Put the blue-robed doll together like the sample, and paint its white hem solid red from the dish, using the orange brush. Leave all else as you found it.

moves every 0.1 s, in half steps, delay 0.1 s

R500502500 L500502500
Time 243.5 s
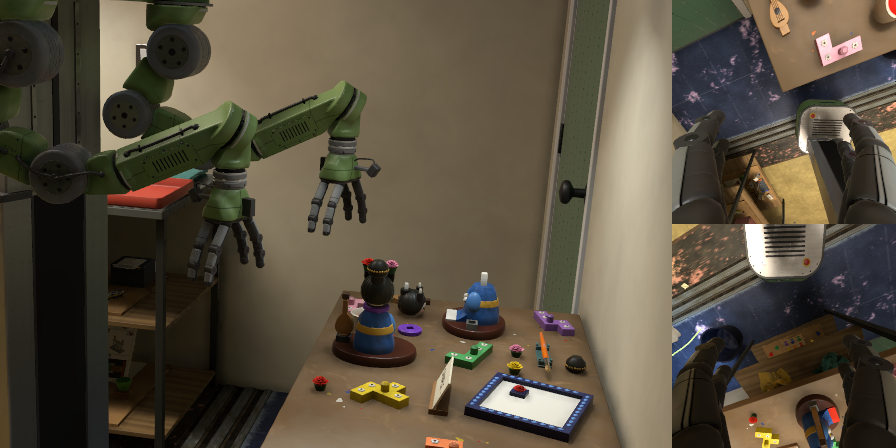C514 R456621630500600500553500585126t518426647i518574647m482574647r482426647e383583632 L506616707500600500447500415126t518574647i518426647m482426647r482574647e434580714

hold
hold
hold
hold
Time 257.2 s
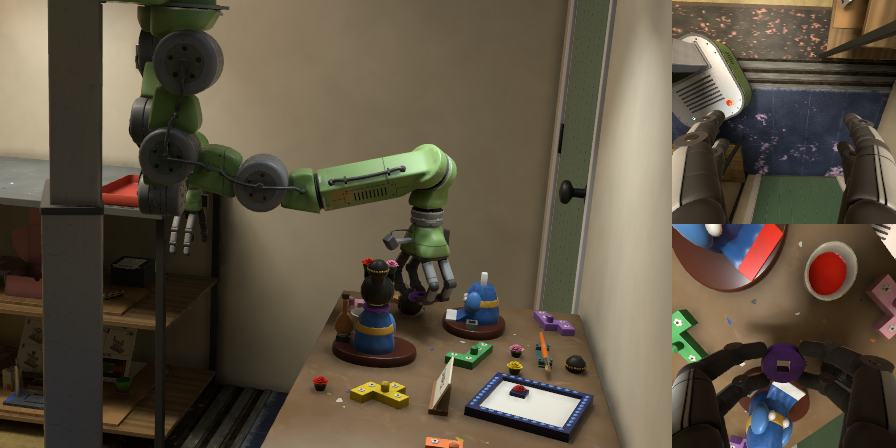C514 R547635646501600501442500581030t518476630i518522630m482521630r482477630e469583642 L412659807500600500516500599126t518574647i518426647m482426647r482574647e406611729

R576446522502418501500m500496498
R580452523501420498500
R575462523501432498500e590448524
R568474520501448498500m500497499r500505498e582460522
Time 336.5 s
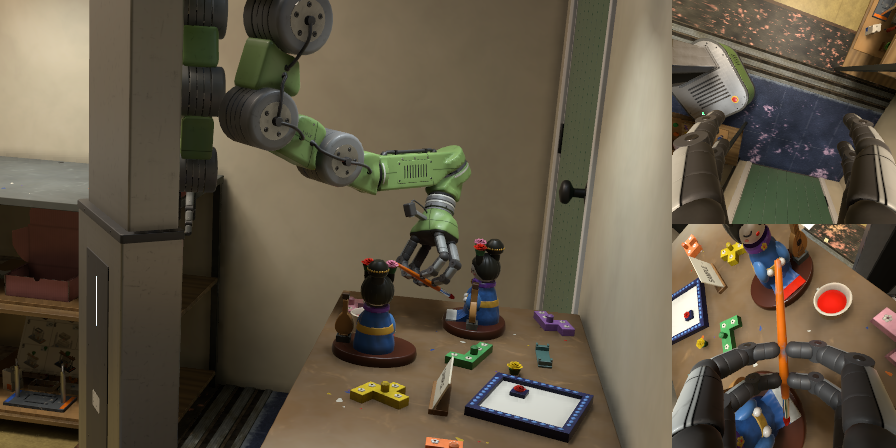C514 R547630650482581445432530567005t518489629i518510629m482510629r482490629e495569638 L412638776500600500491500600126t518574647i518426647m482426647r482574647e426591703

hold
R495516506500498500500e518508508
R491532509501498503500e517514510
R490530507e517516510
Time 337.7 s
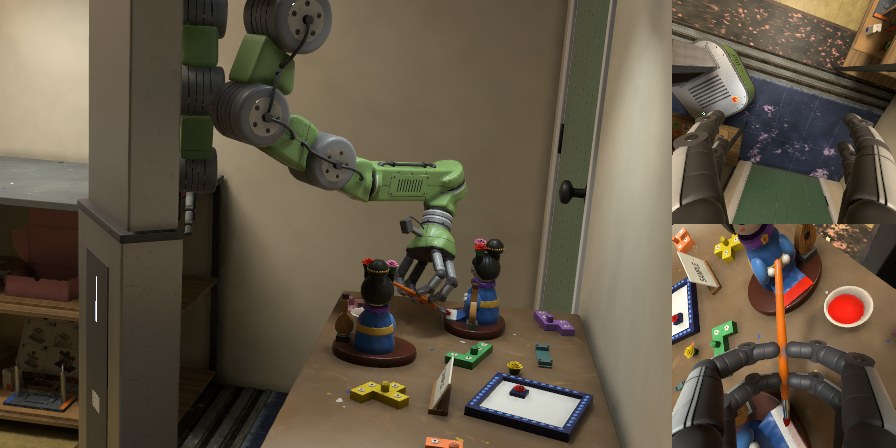C514 R545637642481582445431529567005t518489629i518509629m482510629r482489629e492570635 L413638776500600500491500600126t518574647i518426647m482426647r482574647e426591703

R500500487498500499500
R506500501
R511500505
R508500526
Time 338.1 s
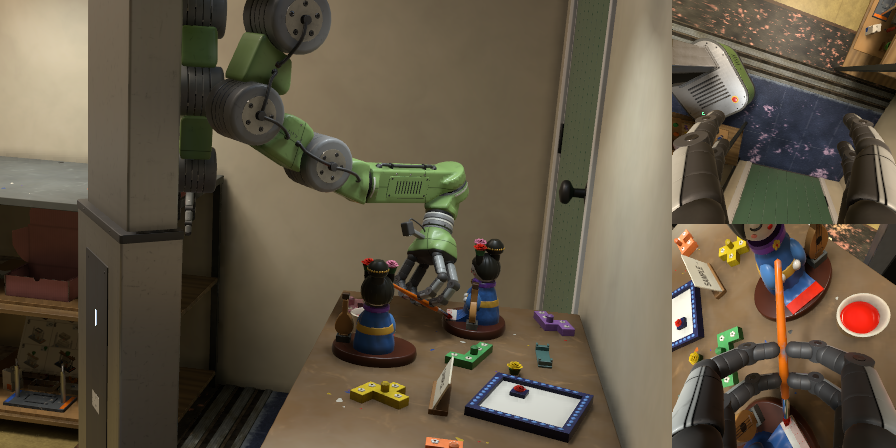C514 R546637638481582445431529566005t518489629i518509629m482510629r482489629e490571632 L412638776500600500491500600126t518574647i518426647m482426647r482574647e426591703

R506500549
R506500560
R505500557
R499500537
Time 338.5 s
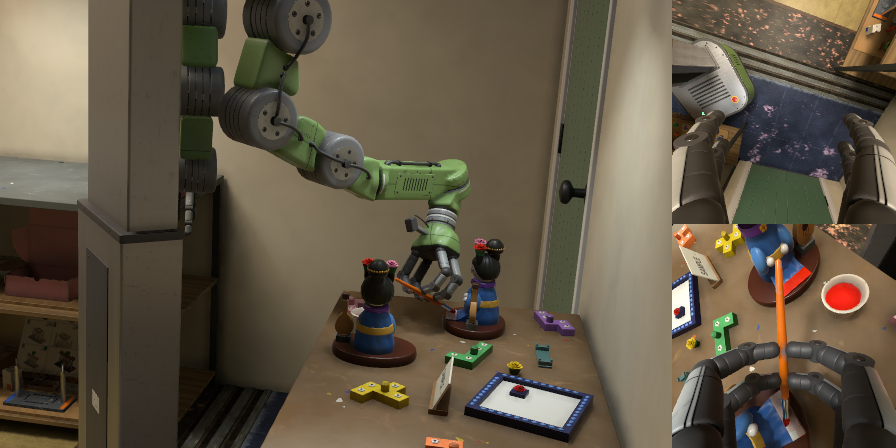C514 R548637648482581445431530566005t518489629i518510629m482510629r482489629e495570638 L412638776500600500491500600126t518574647i518426647m482426647r482574647e426591703

R492500514
R484500501
R480500500
hold
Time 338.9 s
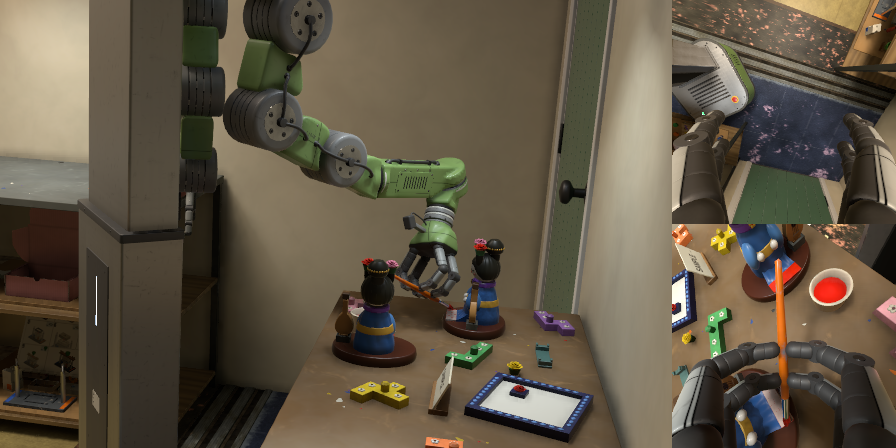C514 R547637652482582445431529566005t518489629i518510629m482510629r482489629e497570640 L413638776500600500491500600126t518574647i518426647m482426647r482574647e426591703

R496500494
R495500473
R487500452
R484500440
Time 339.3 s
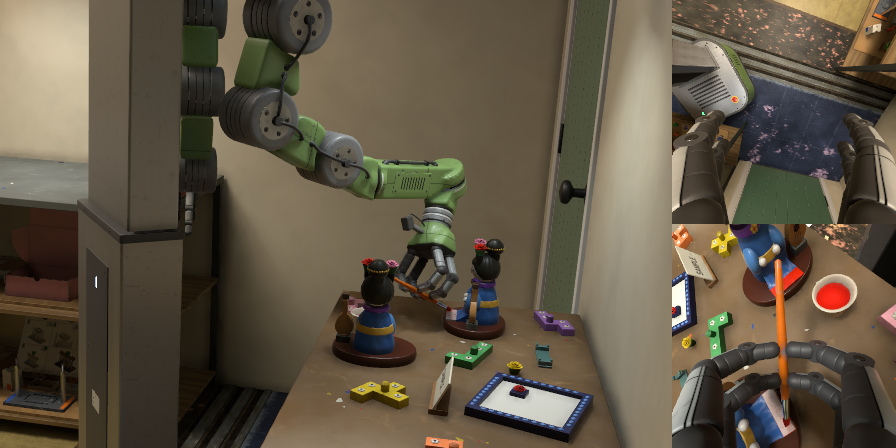C514 R546637648482582445431529566005t518489629i518509629m482510629r482489629e495570638 L413638776500600500491500600126t518574647i518426647m482426647r482574647e426591703

R485500442
R492500465
R501500487
R507500499
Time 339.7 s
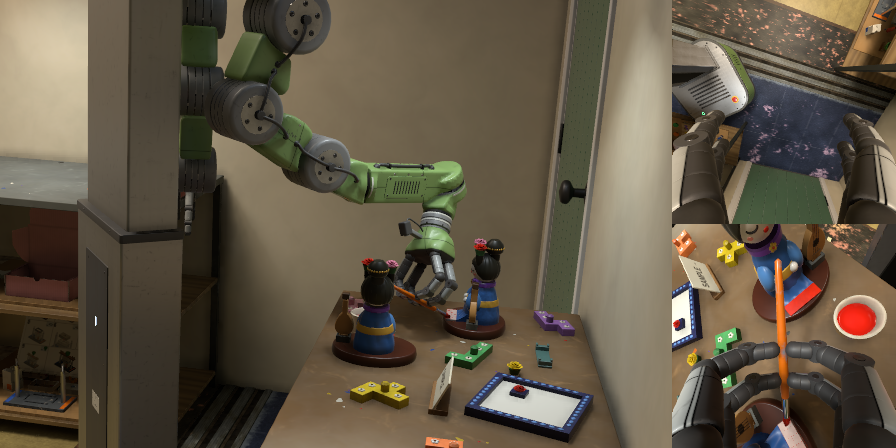C514 R545637638482582445431529567005t518489629i518510629m482510629r482489629e489571632 L412638776500600500491500600126t518574647i518426647m482426647r482574647e426591703

R509500504
R508500526
R506500549
R506500560
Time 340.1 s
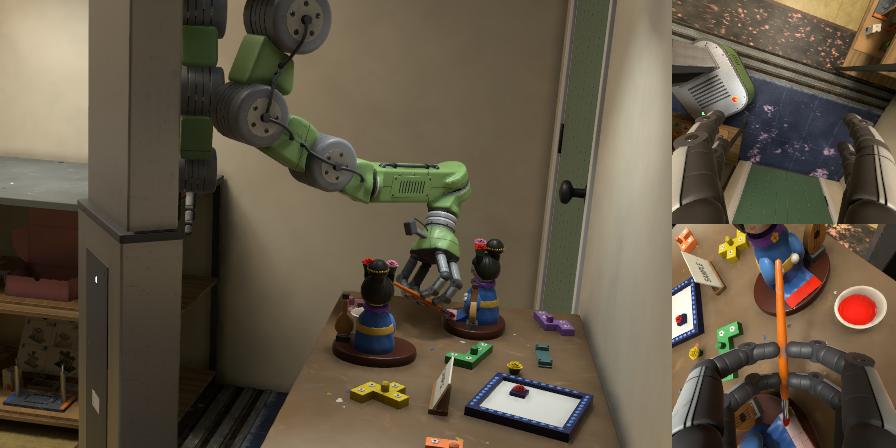C514 R547637642481581445431529566005t518489629i518510629m482510629r482489629e492571634 L413638776500600500491500600126t518574647i518426647m482426647r482574647e426591703

R505500557
R499500537
R492500514
R484500501
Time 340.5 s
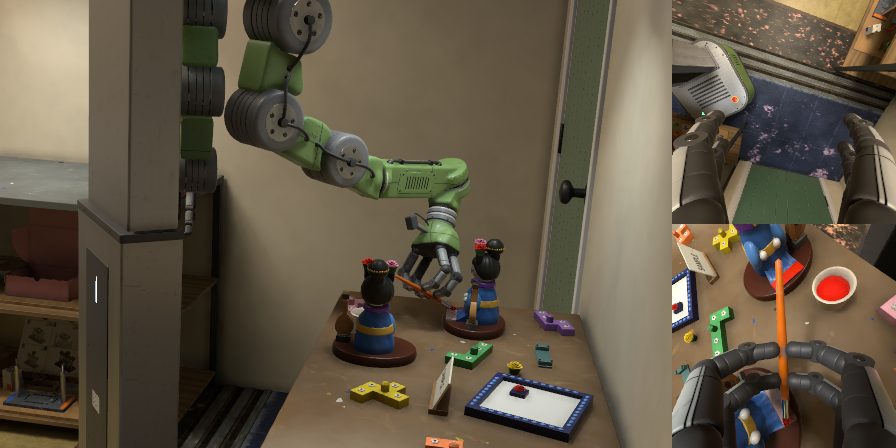C514 R548637652482581445431530566005t518489629i518510629m482510629r482489629e497570640 L413638776500600500491500600126t518574647i518426647m482426647r482574647e426591703

R478500499
R487500499
R497500497t500507496m500484488
R496500476
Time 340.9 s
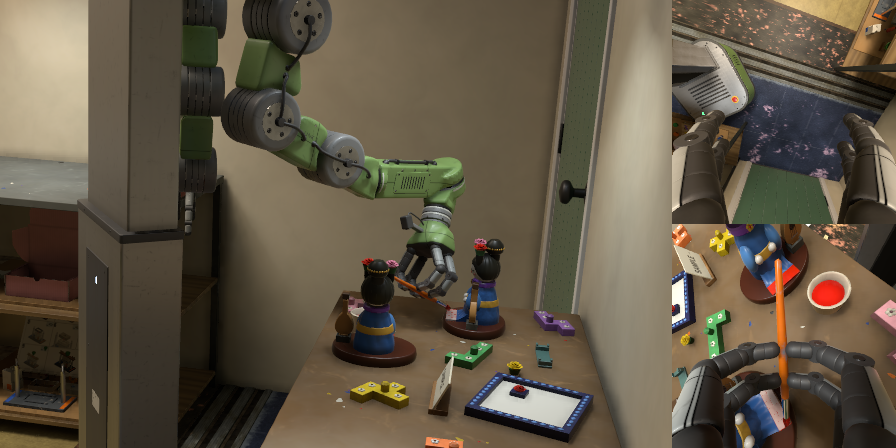C514 R546637652482582445431529566005t518489629i518509629m482510629r482489629e496570639 L412638776500600500491500600126t518574647i518426647m482426647r482574647e426591703

R487500452
R484500440
R485500441
R491500463
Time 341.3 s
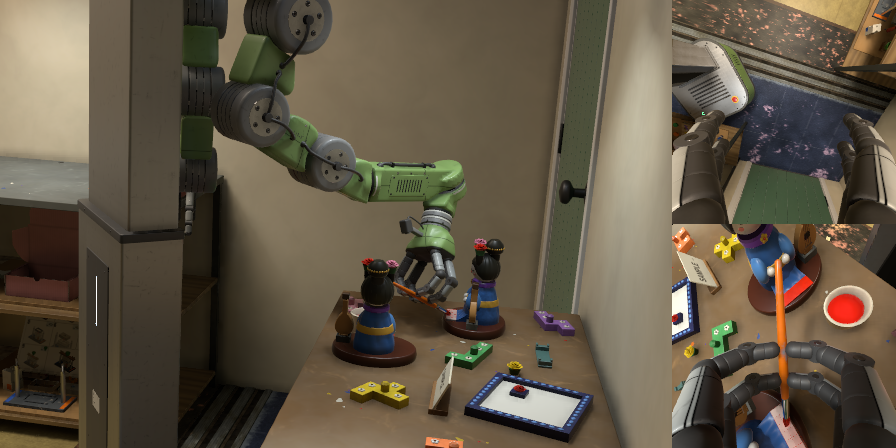C514 R545637642482582445431529567005t518489629i518509629m482510629r482489629e492571634 L413638776500600500491500600126t518574647i518426647m482426647r482574647e426591703

R499500488
R506500501
R511500505
R509500524
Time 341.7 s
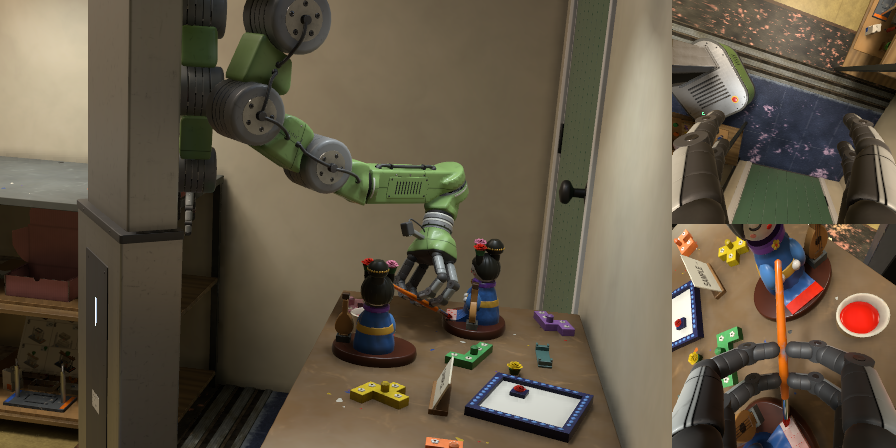C514 R546637639481582445431529566005t518489629i518509629m482510629r482489629e490571632 L412638776500600500491500600126t518574647i518426647m482426647r482574647e426591703

R507500547
R506498560
R504498559
R499500537
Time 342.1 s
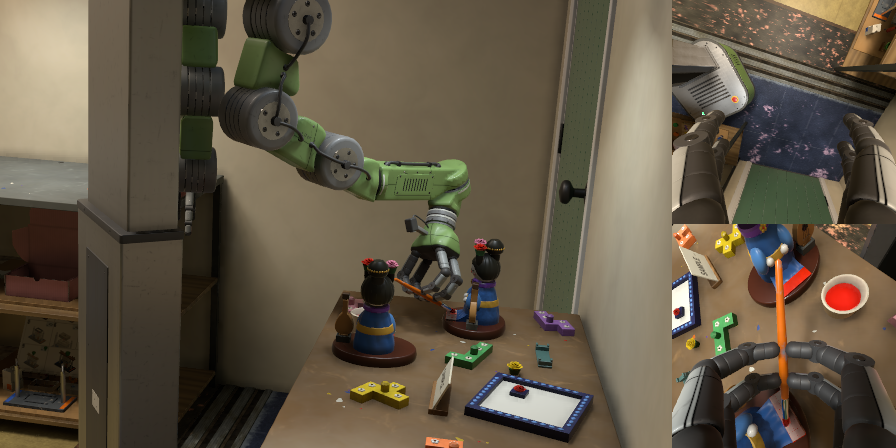C514 R548637648481581445431529566005t518489629i518509629m482510629r482489629e495570638 L412638776500600500491500600126t518574647i518426647m482426647r482574647e426591703

R492500514
R482500501
R480500500
hold
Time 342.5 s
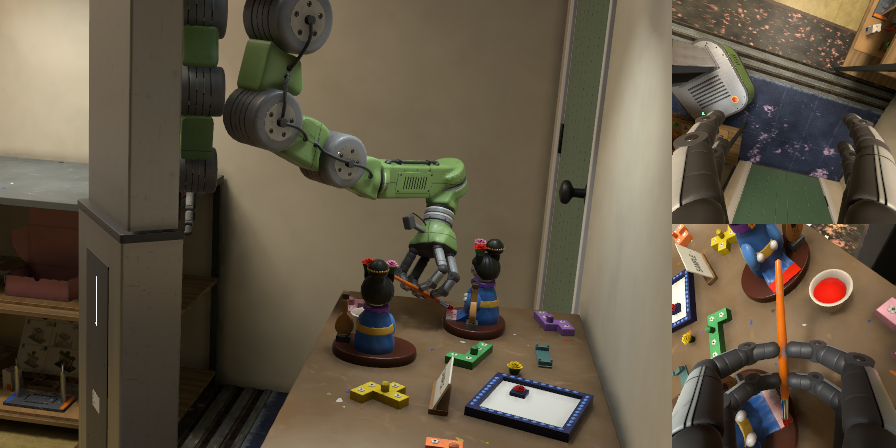C514 R547637652482581445431529566005t518489629i518509629m482510629r482489629e496570640 L413638776500600500491500600126t518574647i518426647m482426647r482574647e426591703

R498500499
hold
hold
hold
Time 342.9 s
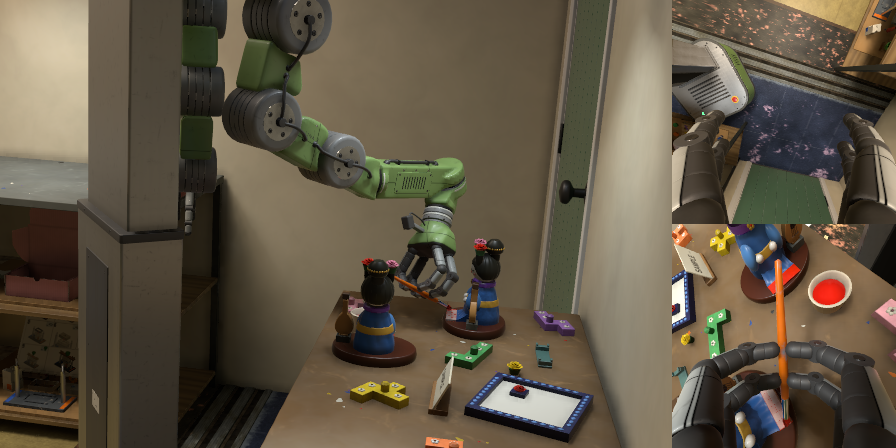C514 R547637652481581445431529566005t518489629i518509629m482510629r482489629e496570640 L412638776500600500491500600126t518574647i518426647m482426647r482574647e426591703

hold
hold
hold
R496498498
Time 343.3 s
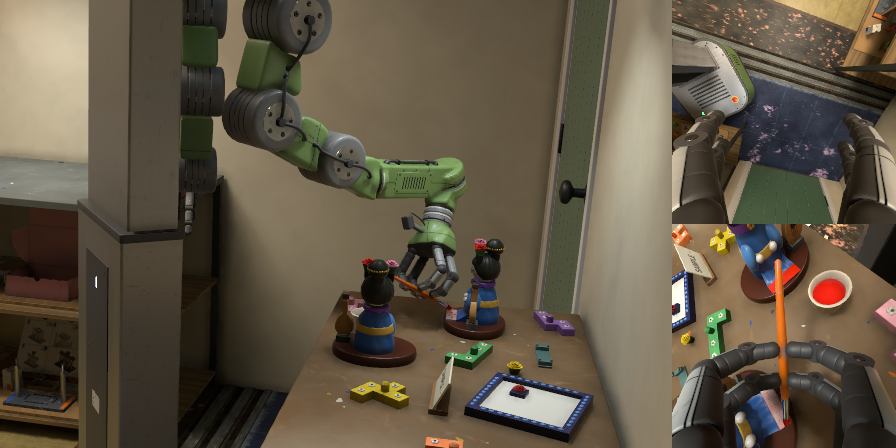C514 R547637652482582445431529566005t518489629i518509629m482510629r482489629e496570640 L412638776500600500491500600126t518574647i518426647m482426647r482574647e426591703

hold
R496500498
hold
hold
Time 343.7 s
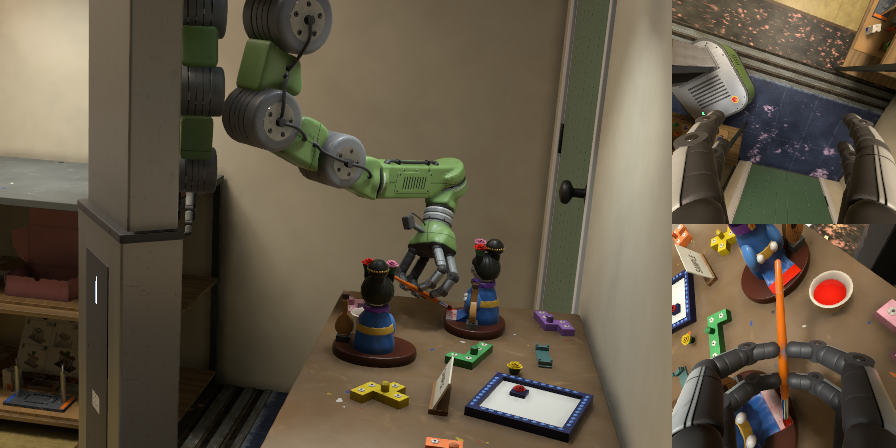C514 R547637651481581445431529566005t518489629i518509629m482510629r482489629e496570640 L412638776500600500491500600126t518574647i518426647m482426647r482574647e426591703

R489500475
R484500449
R482500439
R485500442e490500478 Le500500491
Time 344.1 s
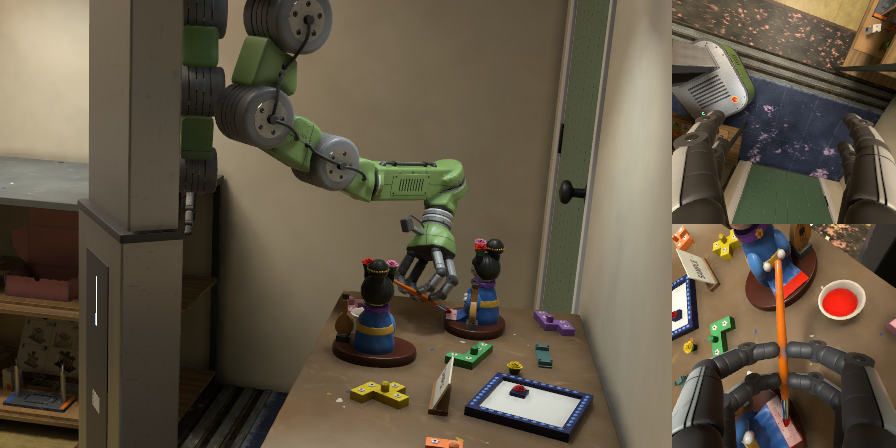C514 R545637645481582445431529567005t518489629i518509629m482510629r482489629e493571636 L413638776500600500491500600126t518574647i518426647m482426647r482574647e426591703

R493500464
R501500489
R508500502
R509500504
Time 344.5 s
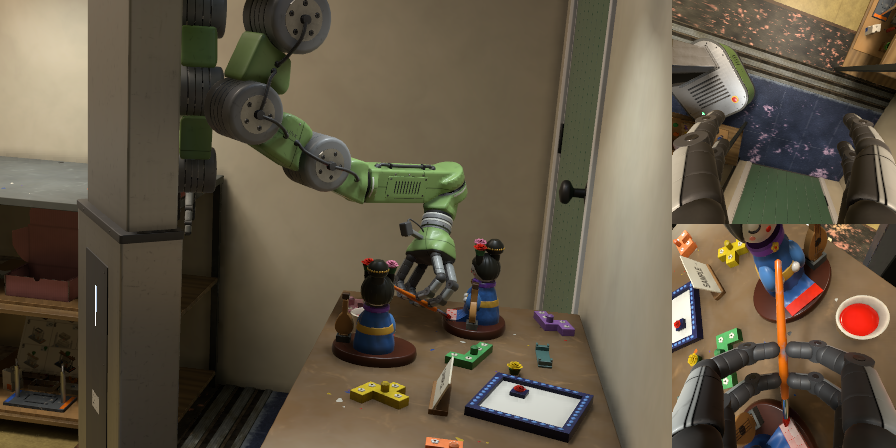C514 R545637638481582445431529567005t518489629i518509629m482510629r482489629e490570632 L412638776500600500491500600126t518574647i518426647m482426647r482574647e426591703

R507500523
R507500547
R506498560
R504498559
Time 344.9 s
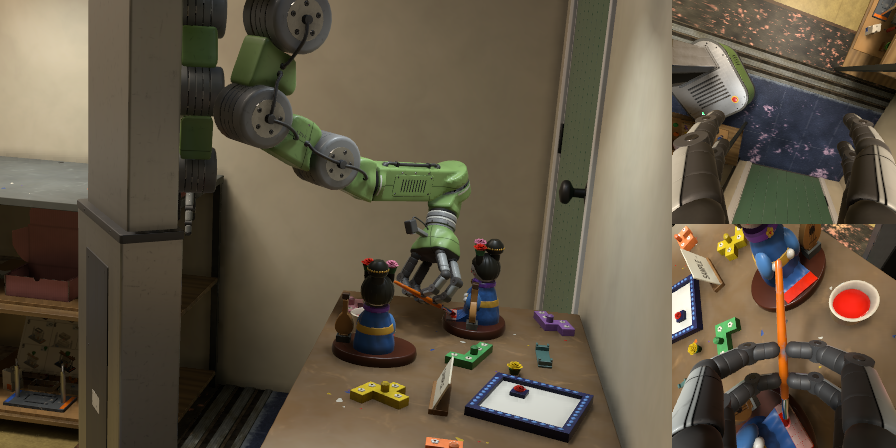C514 R548637645482581445431529566005t518489629i518509629m482510629r482489629e494570636 L412638776500600500491500600126t518574647i518426647m482426647r482574647e426591703

R499500537
R492500514
R484500501
R480500500
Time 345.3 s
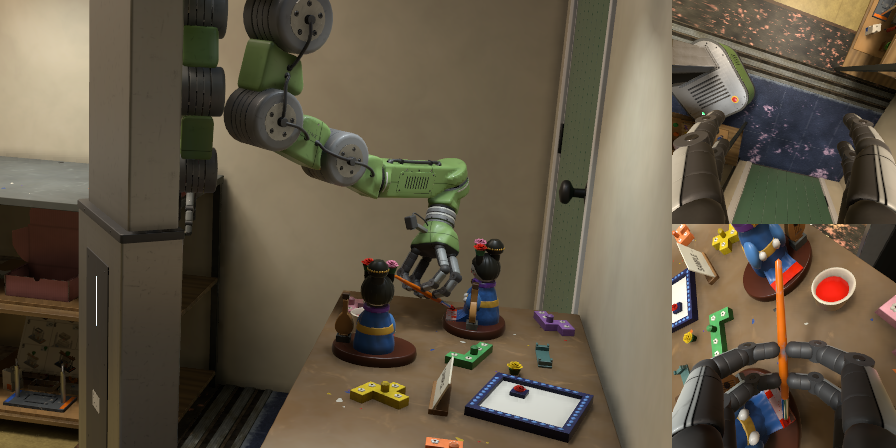C514 R548637652481581445431529566005t518489629i518509629m482510629r482489629e497569640 L413638776500600500491500600126t518574647i518426647m482426647r482574647e426591703

hold
R497498497
R496498476
R489500453
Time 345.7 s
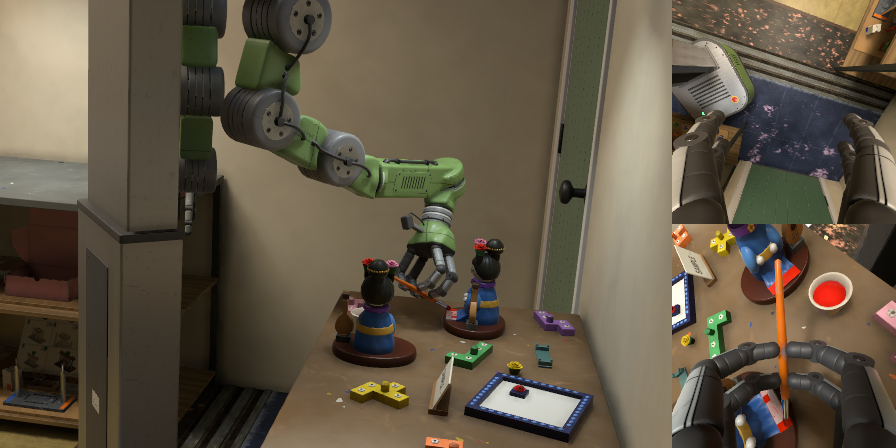C514 R547637651482581445431529566005t518489629i518509629m482510629r482489629e496569639 L412638776500600500491500600126t518574647i518426647m482426647r482574647e426591703

R484502440
R485500442
R491500463
R500500487
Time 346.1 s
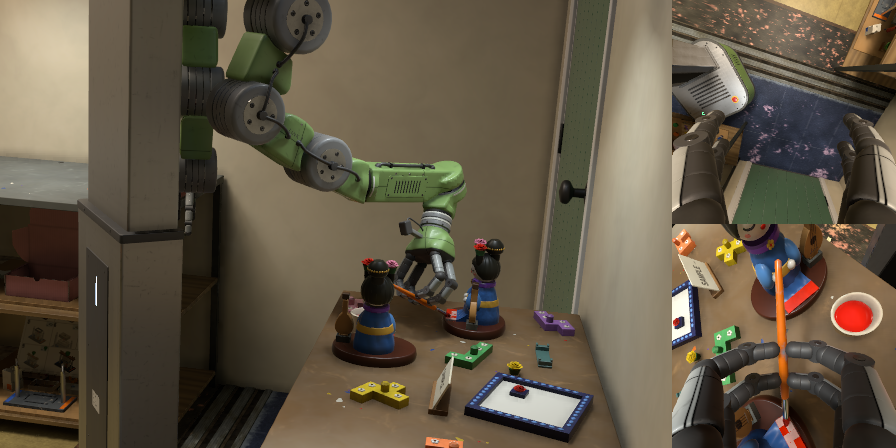C514 R544637639481582445431529567005t518489629i518509629m482510629r482489629e490570633 L412638776500600500491500600126t518574647i518426647m482426647r482574647e426591703

R507500499
R509500504
R508500526
R506500549
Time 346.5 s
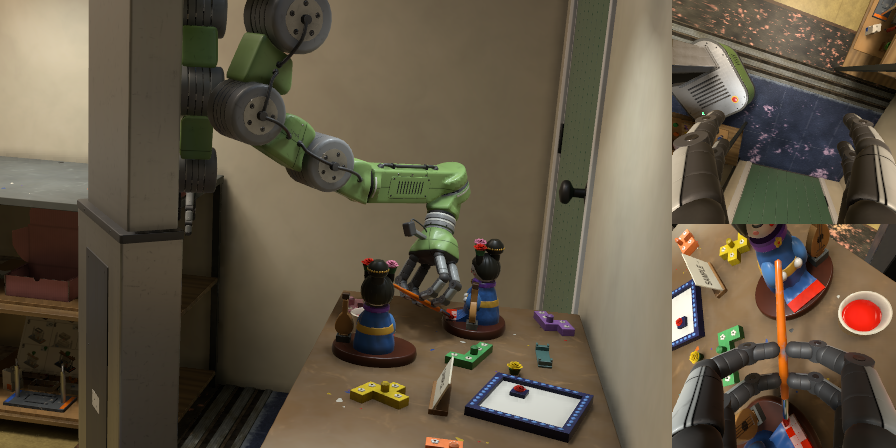C514 R547637639481581445431529566005t518489629i518509629m482510629r482489629e491570633 L413638776500600500491500600126t518574647i518426647m482426647r482574647e426591703

R506498560
R505498557
R499500537
R492500514
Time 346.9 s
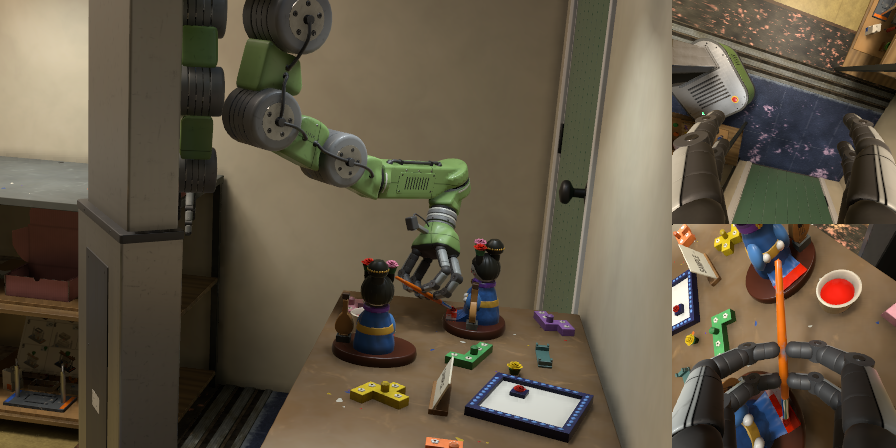C514 R549637651482581445431530566005t518489629i518509629m482510629r482489629e497569639 L413638776500600500491500600126t518574647i518426647m482426647r482574647e426591703

R484500501
R480500500
hold
R495500496
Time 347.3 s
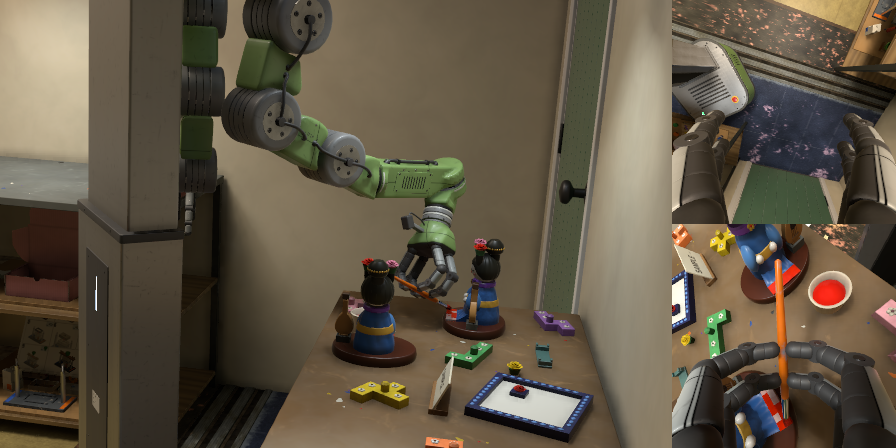C514 R546637652482581445431529566005t518489629i518509629m482510629r482489629e496570640 L412638776500600500491500600126t518574647i518426647m482426647r482574647e426591703

R496500476
R489500453
R484498440
R484500440
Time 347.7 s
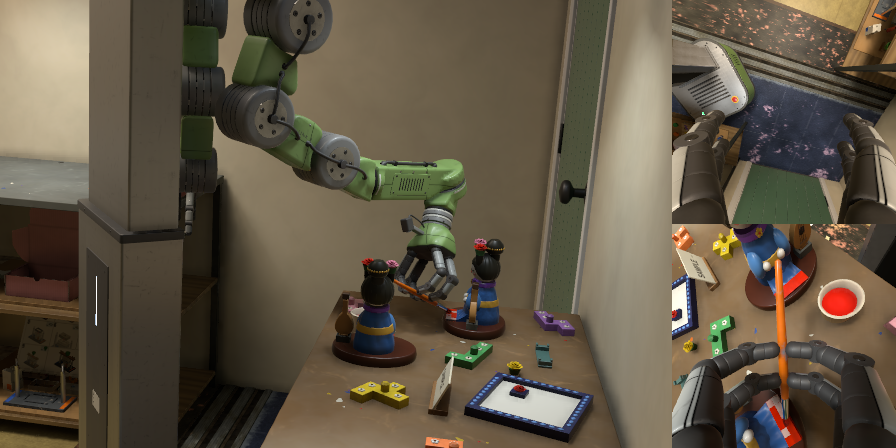C514 R545637645481582445431529566005t518489629i518509629m482510629r482489629e493570636 L413638776500600500491500600126t518574647i518426647m482426647r482574647e426591703

R491500463
R501500489
R506500501
R509500504
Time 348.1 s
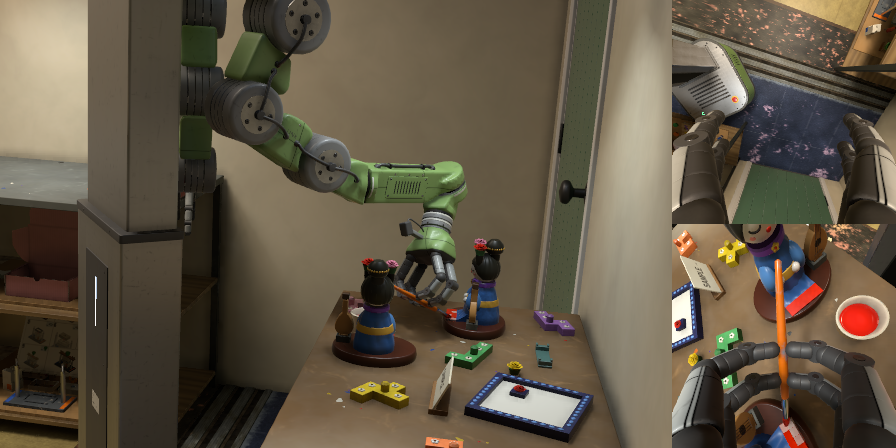C514 R545637638481582445431529567005t518489629i518509629m482510629r482489629e490571632 L412638776500600500491500600126t518574647i518426647m482426647r482574647e426591703

R508500526
R507500547
R506500560
R505498557
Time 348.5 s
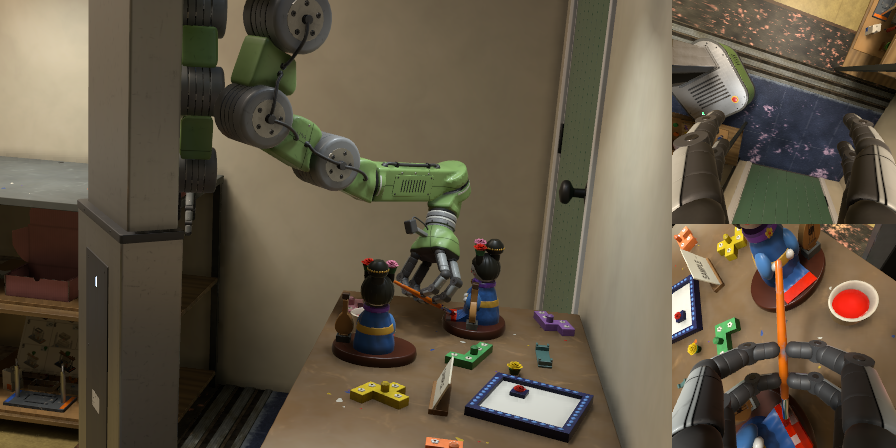C514 R548637645481581445431529566005t518489629i518509629m482510629r482489629e494570636 L412638776500600500491500600126t518574647i518426647m482426647r482574647e426591703

R499498537
R492498512
R492490498
R491482496
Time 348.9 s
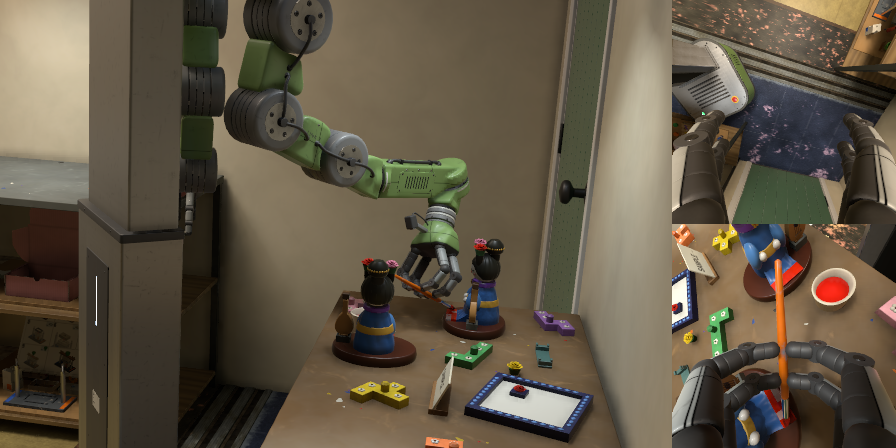C514 R548637651481581445431529566005t518489629i518509629m482510629r482489629e497569640 L413638776500600500491500600126t518574647i518426647m482426647r482574647e426591703

R482480492
R470482488
R464484488
R466486489
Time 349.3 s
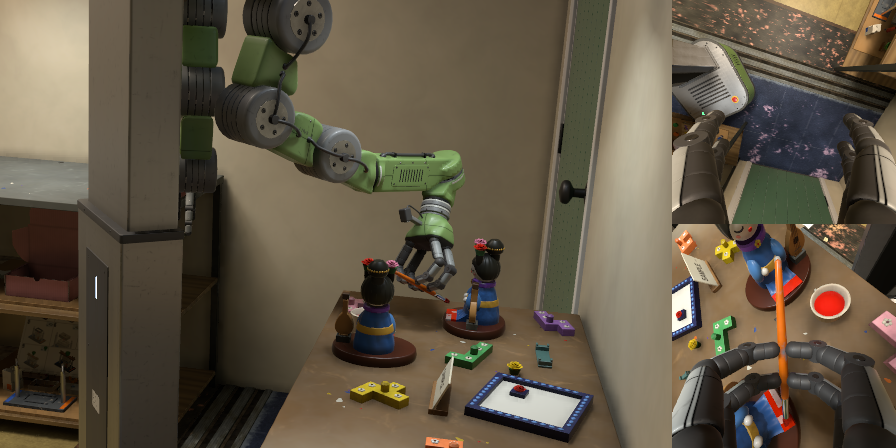C514 R544633650482582445431529567005t518489629i518509629m482510629r482489629e494567638 L412638776500600500491500600126t518574647i518426647m482426647r482574647e426591703

R477492494
hold
hold
hold
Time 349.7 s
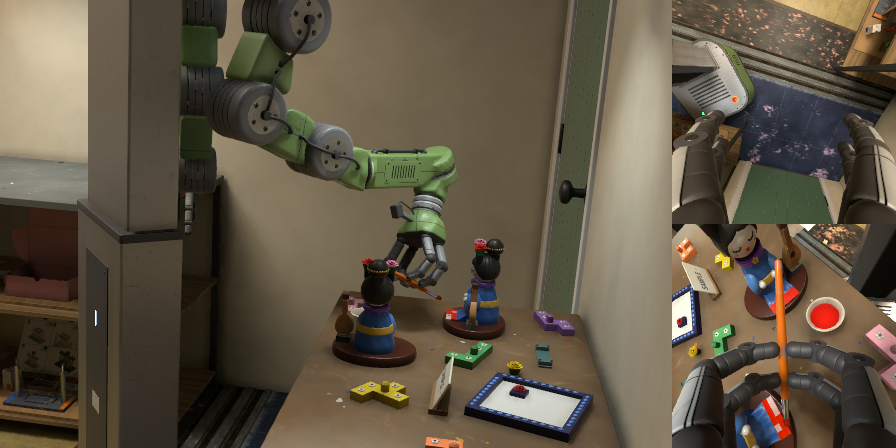C514 R541631648482582445431529566005t518489629i518509629m482510629r482489629e490566635 L412638776500600500491500600126t518574647i518426647m482426647r482574647e426591703

hold
R509506504
R524514511e541504525
R530516516
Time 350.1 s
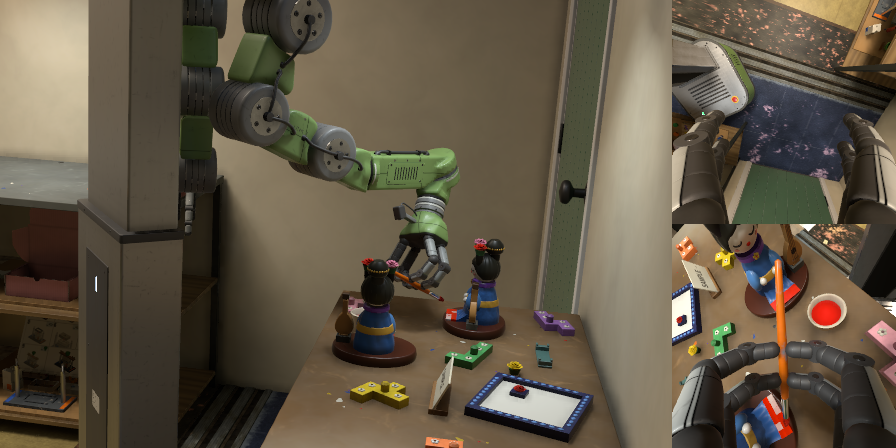C514 R543632649481581445431529566005t518489629i518509629m482510629r482489629e491566636 L412638776500600500491500600126t518574647i518426647m482426647r482574647e426591703

R528516515499502497500
R516518509
R501518498
R493510477
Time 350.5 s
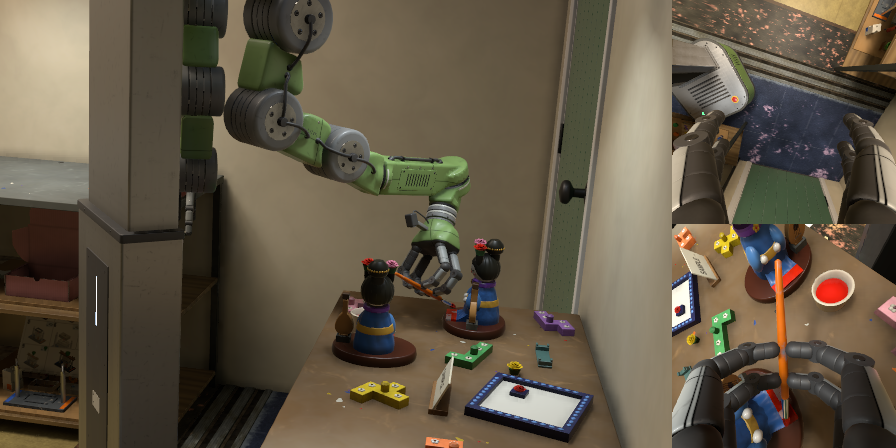C514 R548636651481581444432530567005t518489629i518509629m482510629r482489629e498568640 L413638776500600500491500600126t518574647i518426647m482426647r482574647e426591703

R489502462
R488500473
R490500493
R497500521
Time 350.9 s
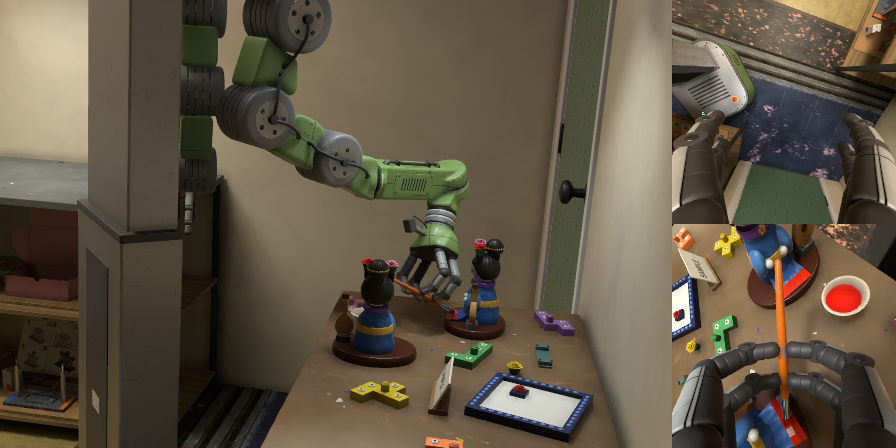C514 R547637646482581445432530567005t518489629i518509629m482510629r482489629e495569637 L412638776500600500491500600126t518574647i518426647m482426647r482574647e426591703

R502500538
R504500530
R501500507
R495498478
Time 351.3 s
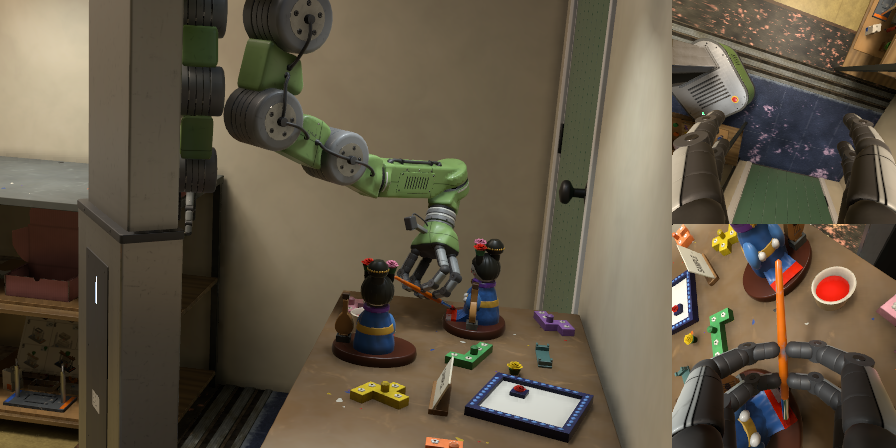C514 R548637651482581444432530567005t518489629i518509629m482510629r482489629e497569640 L413638776500600500491500600126t518574647i518426647m482426647r482574647e426591703

R490500460
R487500470
R489500495
R496500522
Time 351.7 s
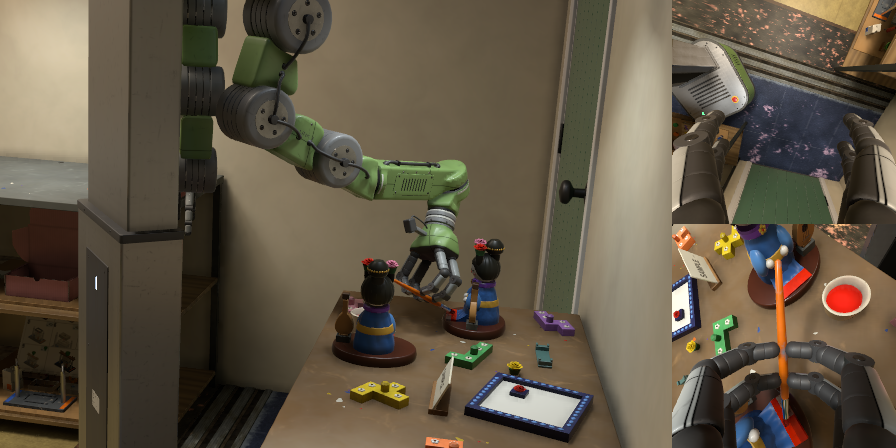C514 R547637646482581445432530567005t518489629i518509629m482510629r482489629e495569637 L412638776500600500491500600126t518574647i518426647m482426647r482574647e426591703

R502500538
R504500530
R501498507
R487490481
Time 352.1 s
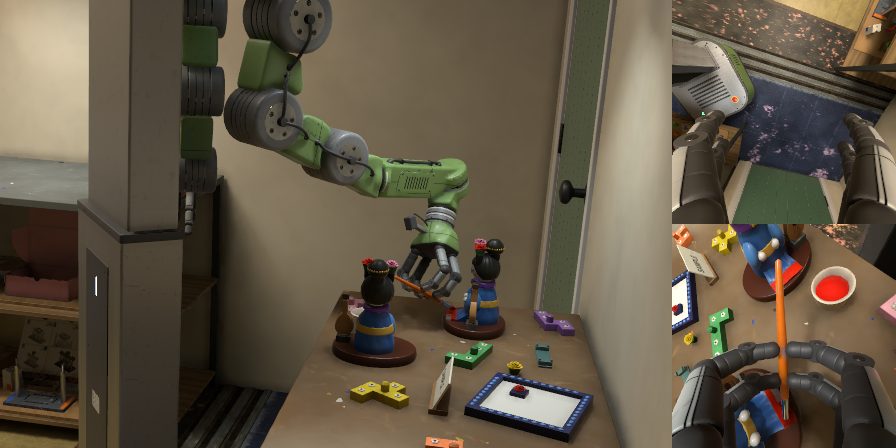C514 R548637651482581444432530567005t518489629i518509629m482510629r482489629e497569640 L413638776500600500491500600126t518574647i518426647m482426647r482574647e426591703

R473486468
R476496476
R488510488
R492512483499500502500
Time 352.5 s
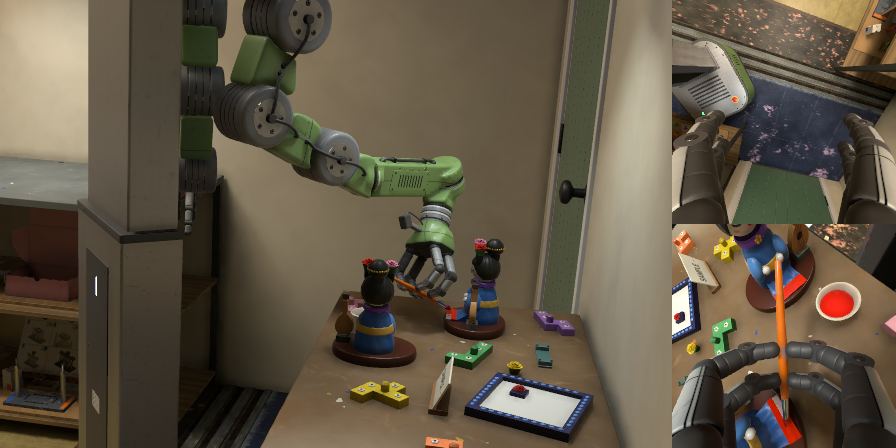C514 R545636647482581445432530567005t518489629i518509629m482510629r482489629e493568637 L412638776500600500491500600126t518574647i518426647m482426647r482574647e426591703

R493504472
R492500465
R490500465
R488500477
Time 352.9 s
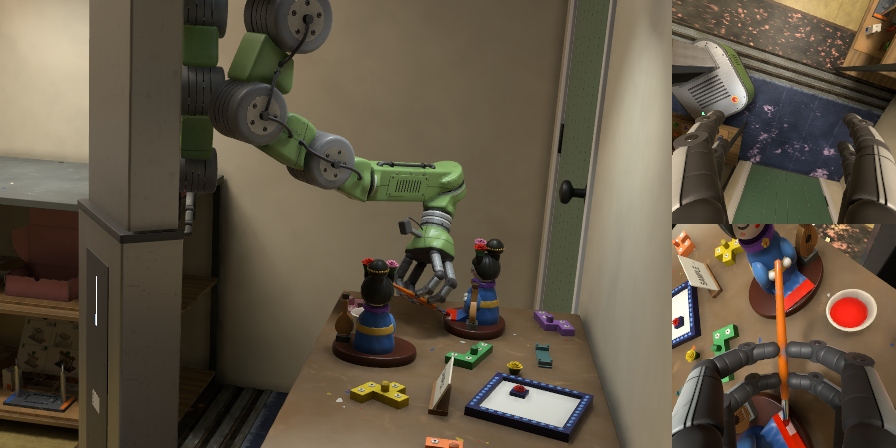C514 R544637641481581445432529567005t518489629i518509629m482510629r482489629e491570634 L413638776500600500491500600126t518574647i518426647m482426647r482574647e426591703

R491500496
R497500516
R503500532
R505500537
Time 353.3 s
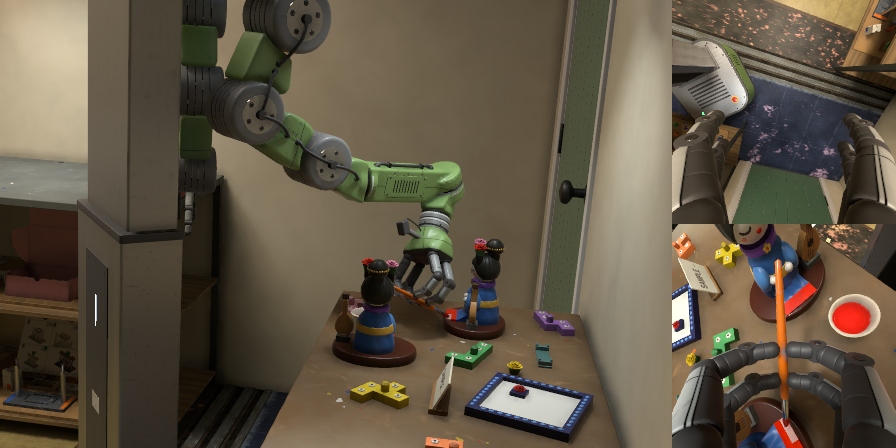C514 R544637641481581445432530567005t518489629i518509629m482510629r482489629e490570633 L412638776500600500491500600126t518574647i518426647m482426647r482574647e426591703

R501500536
R499500522
R498500504
R494500484
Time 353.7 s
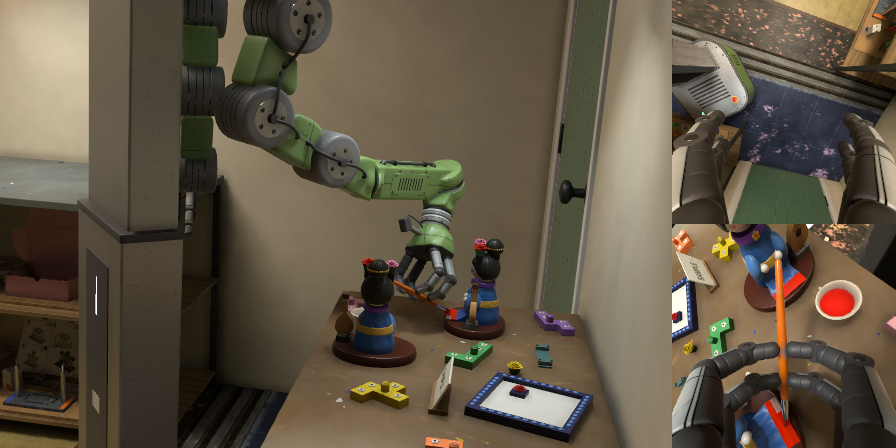C514 R545637647481581445432530567005t518489629i518509629m482510629r482489629e493569637 L413638776500600500491500600126t518574647i518426647m482426647r482574647e426591703

R490500469
R489500462
R492500465
R492500479
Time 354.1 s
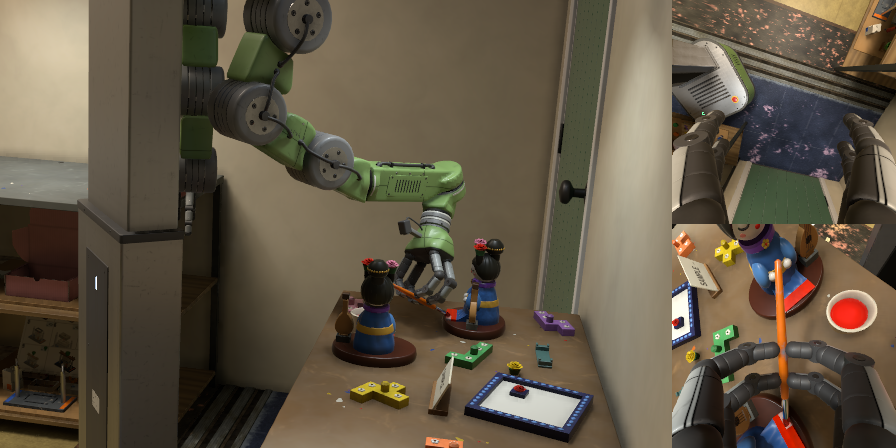C514 R544637640481581445432529567005t518489629i518509629m482510629r482489629e491570634 L412638776500600500491500600126t518574647i518426647m482426647r482574647e426591703

R491500496
R495500515
R501500531t500508495m500485489r500515492
R502500538
